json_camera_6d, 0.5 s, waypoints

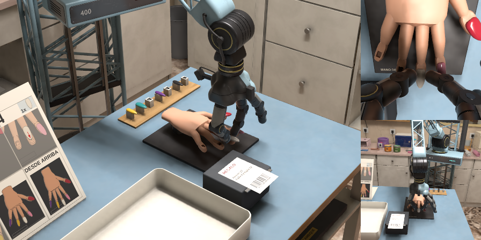R 125 29 1508, 4 82 57, 65 -45 61, 12, tips 0 -18 175, 30 100 174, 0 17 178, -30 100 174. Camera 1751, -2 -83 -55
{"arm": {"position": [0.125, 0.029, 1.508], "rotation": [-0.761, -0.347, 0.548, 0.648, -0.455, 0.612], "gripper": 0.012, "thumb": [0.000, -0.018, 0.175], "index": [0.030, 0.100, 0.174], "middle": [0.000, 0.017, 0.178], "ring": [-0.030, 0.100, 0.174]}}

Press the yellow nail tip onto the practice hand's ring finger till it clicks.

{"arm": {"position": [0.079, -0.025, 1.507], "rotation": [-0.761, -0.347, 0.548, 0.647, -0.455, 0.612], "gripper": 0.014, "thumb": [0.000, -0.020, 0.175], "index": [0.030, 0.121, 0.160], "middle": [0.000, 0.017, 0.178], "ring": [-0.030, 0.122, 0.159]}}
